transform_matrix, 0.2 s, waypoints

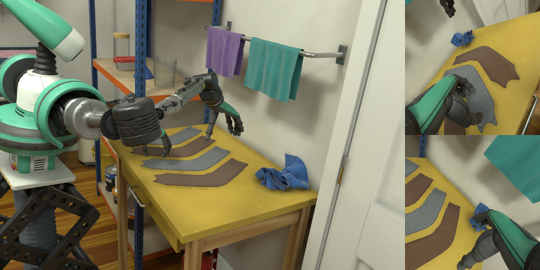R 486 -365 1061, 0 0 -100, 100 0 0, 96, tips 15 -12 123, 21 106 124, 4 106 125, -13 107 122, -28 104 102. L 391 -119 910, 1 0 -100, -78 63 -1, 50, tips 15 -14 125, 21 -79 125, 4 -79 125, -12 -80 122, -28 -82 109. Base. Camera -319 -1160 1515, 62 68 -38, 76 -65 7
right matrix: 0.000 1.000 0.000 0.486 1.000 0.000 0.000 -0.365 0.000 0.000 -1.000 1.061; gripper: 0.096; thumb: 0.015 -0.012 0.123; index: 0.021 0.106 0.124; middle: 0.004 0.106 0.125; ring: -0.013 0.107 0.122; little: -0.028 0.104 0.102
left matrix: -0.628 -0.779 0.008 0.391 -0.779 0.628 0.000 -0.119 -0.005 -0.007 -1.000 0.910; gripper: 0.050; thumb: 0.015 -0.014 0.125; index: 0.021 -0.079 0.125; middle: 0.004 -0.079 0.125; ring: -0.012 -0.080 0.122; little: -0.028 -0.082 0.109
base: 0.000 0.000 0.000

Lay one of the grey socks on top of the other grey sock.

left matrix: -0.651 -0.759 0.008 0.386 -0.759 0.651 0.000 -0.132 -0.005 -0.006 -1.000 0.909; gripper: 0.049; little: -0.027 -0.081 0.109
base: 0.000 0.000 0.027
